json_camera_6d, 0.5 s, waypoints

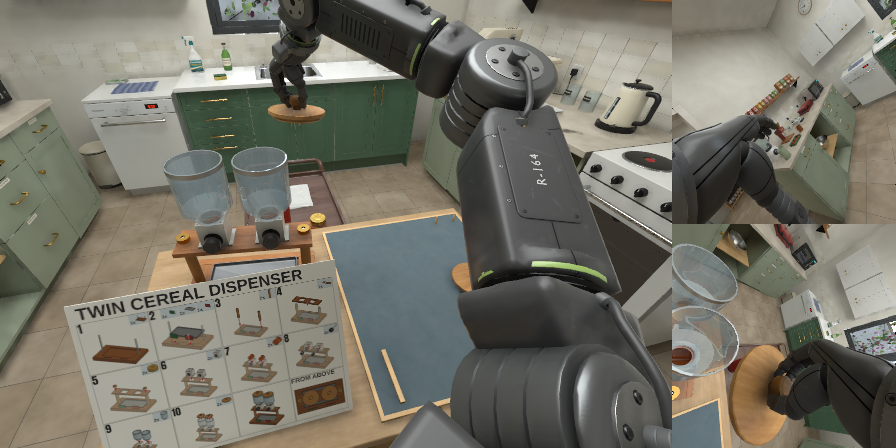R -79 -243 607, 22 62 75, -76 -38 54, 20, tips 13 22 104, 21 54 105, 5 55 105, -9 35 47, -18 35 43. L -598 117 175, -41 49 77, 69 72 -8, 81, tips 13 26 94, 17 -104 94, 3 -105 96, -10 -105 93, -25 -101 75. Base. Head -44 39. Camera 653, 0 -78 -63
{"right": {"position": [-0.079, -0.243, 0.607], "rotation": [-0.616, 0.689, -0.382, -0.755, -0.379, 0.535], "gripper": 0.020, "thumb": [0.013, 0.022, 0.104], "index": [0.021, 0.054, 0.105], "middle": [0.005, 0.055, 0.105], "ring": [-0.009, 0.035, 0.047], "little": [-0.018, 0.035, 0.043]}, "left": {"position": [-0.598, 0.117, 0.175], "rotation": [0.594, -0.499, 0.631, 0.693, 0.716, -0.085], "gripper": 0.081, "thumb": [0.013, 0.026, 0.094], "index": [0.017, -0.104, 0.094], "middle": [0.003, -0.105, 0.096], "ring": [-0.010, -0.105, 0.093], "little": [-0.025, -0.101, 0.075]}, "base": [0.000, 0.000, 0.000], "head": [-0.762, 0.673]}

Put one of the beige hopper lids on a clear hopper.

{"right": {"position": [-0.148, -0.178, 0.586], "rotation": [-0.282, 0.861, -0.424, -0.952, -0.195, 0.237], "gripper": 0.006, "thumb": [0.015, 0.039, 0.099], "index": [0.019, 0.045, 0.102], "middle": [0.005, 0.046, 0.102], "ring": [-0.009, 0.035, 0.047], "little": [-0.018, 0.035, 0.043]}, "left": {"position": [-0.597, 0.117, 0.175], "rotation": [0.594, -0.499, 0.631, 0.692, 0.716, -0.085], "gripper": 0.081, "thumb": [0.013, 0.026, 0.094], "index": [0.017, -0.104, 0.094], "middle": [0.003, -0.105, 0.095], "ring": [-0.010, -0.105, 0.093], "little": [-0.025, -0.100, 0.075]}, "base": [0.000, 0.000, 0.000], "head": [-0.762, 0.673]}
